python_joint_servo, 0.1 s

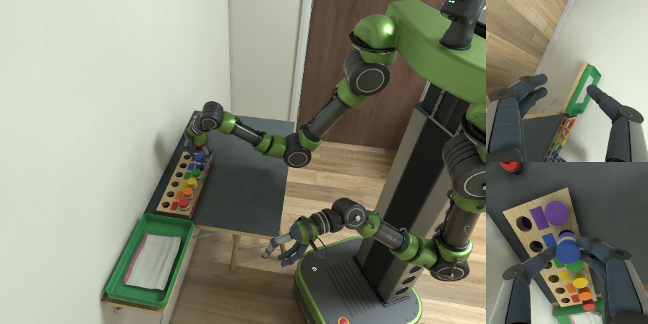R joints 21 22 100 -14 -85 -162, 590 -440 85, 0 0 -100, -74 67 0, 27, tips 0 -22 145, 12 21 146, -12 21 147. L joints -28 -17 139 -41 -46 -146, 499 110 162, 71 0 -71, 71 0 71, 60, tips 0 39 145, 12 -38 146, -12 -38 147. Torso joints 506. Base. Camera 764 595 1045, -24 -68 -69, -95 33 0
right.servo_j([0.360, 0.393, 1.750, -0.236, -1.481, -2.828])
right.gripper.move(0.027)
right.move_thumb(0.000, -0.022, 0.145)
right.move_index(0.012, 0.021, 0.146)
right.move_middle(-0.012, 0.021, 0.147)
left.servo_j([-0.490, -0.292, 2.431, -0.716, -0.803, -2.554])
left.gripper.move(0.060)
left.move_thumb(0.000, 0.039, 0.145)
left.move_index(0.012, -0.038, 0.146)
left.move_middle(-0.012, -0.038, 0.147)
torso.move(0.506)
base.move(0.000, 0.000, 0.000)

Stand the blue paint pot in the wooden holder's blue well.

right.servo_j([0.361, 0.381, 1.741, -0.236, -1.457, -2.823])
right.gripper.move(0.011)
right.move_thumb(0.000, -0.013, 0.143)
right.move_index(0.012, 0.013, 0.143)
right.move_middle(-0.012, 0.012, 0.144)
